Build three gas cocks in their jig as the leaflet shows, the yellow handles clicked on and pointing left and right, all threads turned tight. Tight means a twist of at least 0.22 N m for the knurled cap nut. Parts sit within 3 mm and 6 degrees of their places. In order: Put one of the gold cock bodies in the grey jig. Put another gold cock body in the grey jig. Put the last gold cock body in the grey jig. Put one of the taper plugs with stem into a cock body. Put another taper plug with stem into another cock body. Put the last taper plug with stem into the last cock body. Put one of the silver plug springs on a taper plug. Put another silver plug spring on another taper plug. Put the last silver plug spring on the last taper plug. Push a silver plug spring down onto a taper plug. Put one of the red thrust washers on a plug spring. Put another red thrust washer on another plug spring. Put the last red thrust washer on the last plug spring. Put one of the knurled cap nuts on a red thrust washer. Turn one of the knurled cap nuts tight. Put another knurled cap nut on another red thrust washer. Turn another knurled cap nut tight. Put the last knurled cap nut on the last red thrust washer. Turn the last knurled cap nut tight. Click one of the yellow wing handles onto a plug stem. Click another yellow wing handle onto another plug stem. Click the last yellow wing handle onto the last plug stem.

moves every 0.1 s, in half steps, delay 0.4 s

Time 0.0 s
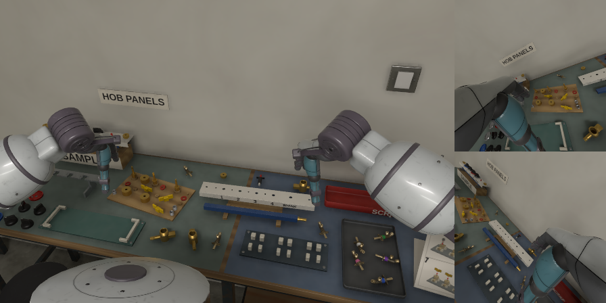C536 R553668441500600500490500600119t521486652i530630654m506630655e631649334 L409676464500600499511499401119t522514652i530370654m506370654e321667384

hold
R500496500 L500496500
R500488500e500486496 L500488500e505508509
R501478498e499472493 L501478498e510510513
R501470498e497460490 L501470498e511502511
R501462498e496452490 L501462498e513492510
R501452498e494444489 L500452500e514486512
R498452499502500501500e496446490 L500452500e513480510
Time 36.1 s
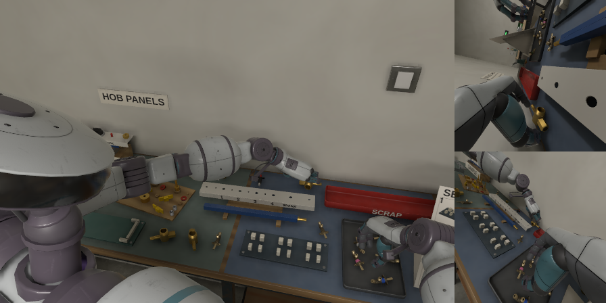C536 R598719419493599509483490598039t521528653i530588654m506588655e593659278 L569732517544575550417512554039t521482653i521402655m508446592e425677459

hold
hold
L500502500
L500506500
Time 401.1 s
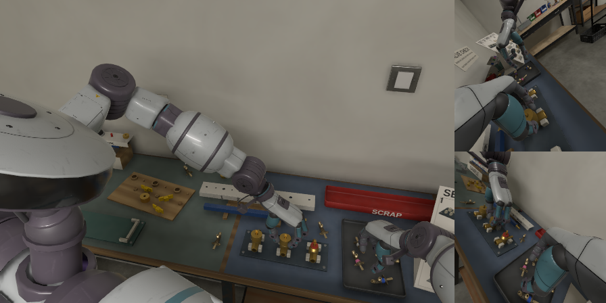C536 R597720416492599509482490598028t521524653i522591655m509554593e600622284 L540728442500600501404500527026t523464653i534420654m508416654e421615474

L503502503499562502500
L503502503499568502500
L503502503499582502500e564538476
L504502502499594502500
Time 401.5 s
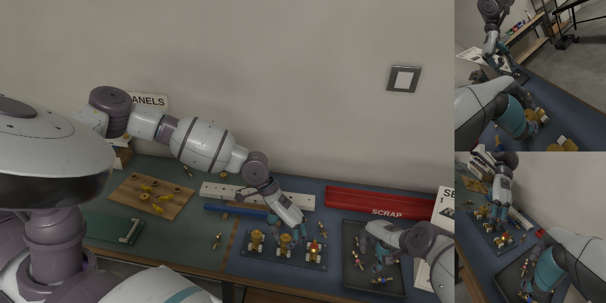C536 R597720416492599509482490598028t521524653i522591655m509554593e600622284 L539728443500600500417500555026t522464653i534420654m508416654e417631475

L506502502501606503500e610514459
L506502500500616504500
L508500501500622504500e632492442
L507502499500622504500e624484441
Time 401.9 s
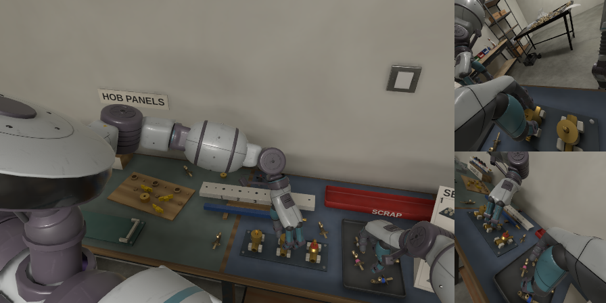C536 R597719416493599509482490598028t521524653i522591655m509554593e600622284 L539728443500600500457500590026t522464653i534421654m508416654e423643472

L508500497503610503500
L506498496503594503500e575480455
L504500495503562503500
L503500497t497486496
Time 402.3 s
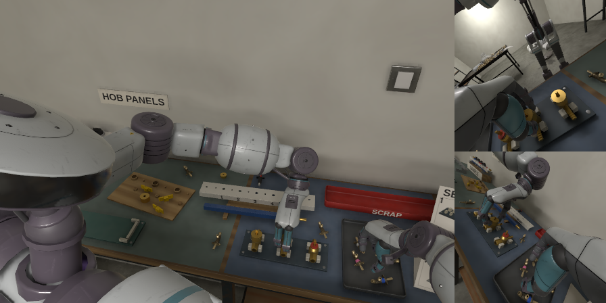C536 R597720417492599509482490598028t521524653i522591655m509554593e600622284 L540729444501600499537500593026t522464653i534421654m508416654e446645463

hold
hold
Lt499487497i499505499
L503500499500496500500t500494499i500502500m500504499
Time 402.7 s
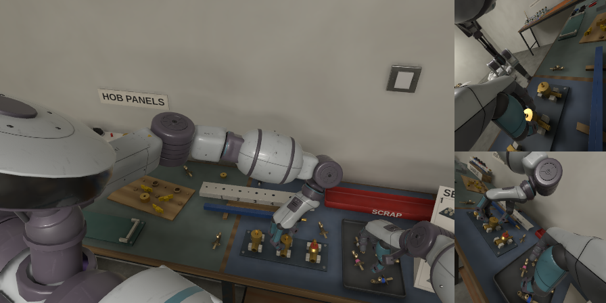C536 R597719416492599509482490598028t521524653i522591655m509554593e600622284 L540729443500600500581500559026t522464653i534421654m508416654e461642455

L503500499500486500500t501500500i500499500m500501500
L501502498500468500500t500501500m500499500
L500502500501434498500i500499500e457512526
L498502499499400497500t500501500i500499500m500499500e423514544
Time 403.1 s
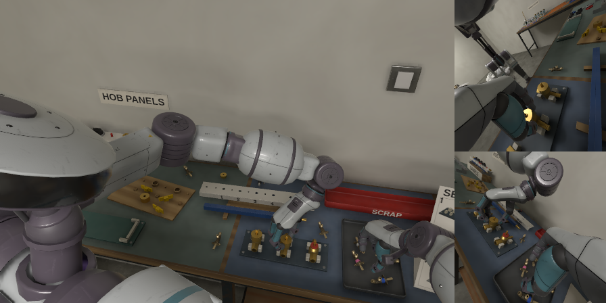C536 R597720417492599509482490598028t521524653i522591655m509554593e600622284 L540728443500600500581500558026t520464653i533421654m508415654e462641454

L497500503499380497500t500502500i500499500m500498500
L497502501497376497500t500504500i499497500m500496500e381514559
L498500499497378497500i499497500
L498496499497384497500i499497500m500499500e376490549
